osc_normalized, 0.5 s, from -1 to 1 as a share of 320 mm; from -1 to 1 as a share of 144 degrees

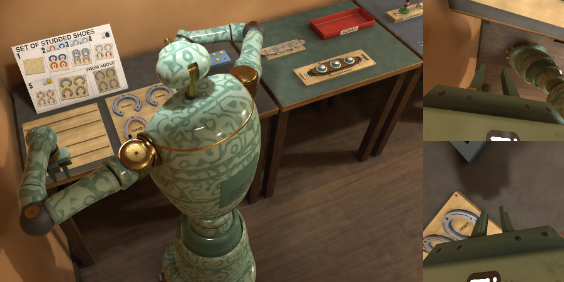R 456 -304 72, 0 1 -100, -78 -62 -1, 26. L 343 400 126, 0 -1 -100, -38 -93 1, 35. Base. Camera -628 595 1303, 46 -45 -77, -70 -71 -1

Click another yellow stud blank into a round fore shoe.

[0.089, -0.411, -0.001, 0.000, 0.000, 0.000, 0.53, 0.000, 0.000, 0.000, 0.000, 0.000, 0.000, 0.37, 0.000, 0.000, 0.000]
